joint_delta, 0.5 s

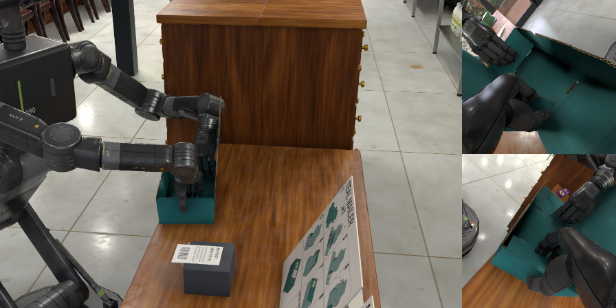R joints 76 -7 -79 32 110 -80 -89, 506 98 56, -2 2 -100, -53 85 3, 45, tips 15 18 124, 21 76 126, 4 79 125, -13 74 121, -28 76 109. L joints 18 46 -8 99 79 -83 -60, 423 302 35, 8 1 -100, -27 96 -1, 0, tips 19 -40 123, 22 -54 127, 4 -48 122, -12 -44 120, -29 -49 110. Torso joints 296. Base. Camera 1431 -1105 929, -49 76 -43, 84 54 0

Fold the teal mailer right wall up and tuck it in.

R498492498486497499490478t501515498i500493499m500494499r500496500l500497500 L500499499495499500498500t497469483i497522490m501507496r500500500l499500500 B500500500
